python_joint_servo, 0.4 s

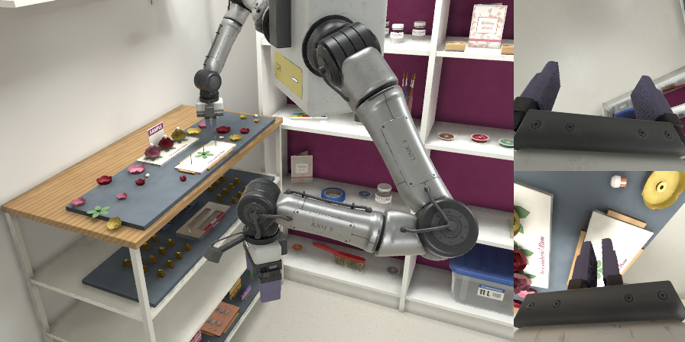R joints 30 99 -87 116 66 -36 -50, 201 -547 91, 0 0 -100, -98 19 0, 11. L joints -22 44 1 133 42 -101 28, 266 363 112, 0 0 -100, 0 -100 0, 94. Torso joints 548. Base. Camera 462 1119 742, -22 -87 -45, -96 27 -4
right.servo_j([0.515, 1.734, -1.511, 2.023, 1.155, -0.632, -0.873])
right.gripper.move(0.011)
left.servo_j([-0.378, 0.772, 0.024, 2.313, 0.734, -1.762, 0.487])
left.gripper.move(0.094)
torso.move(0.548)
base.move(0.000, 0.000, 0.000)

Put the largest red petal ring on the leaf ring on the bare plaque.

right.servo_j([0.437, 1.788, -1.574, 1.811, 1.514, -0.432, -1.274])
